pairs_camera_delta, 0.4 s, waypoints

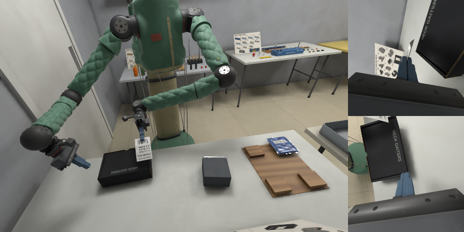R -375 212 669, 53 64 55, 17 56 -81, 0. L -161 116 795, 19 80 -56, 3 57 82, 0. Base. Camera 709, -8 -81 -58

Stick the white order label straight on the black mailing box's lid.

R: position x=+0 y=+0 z=+0 rotation rx=+0.0 ry=+0.1 rz=+0.1 | L: position x=-122 y=+24 z=-10 rotation rx=-0.3 ry=-0.1 rz=+0.2 grip=-1 | base forward=+0 left=+0 turn_left=+0.0
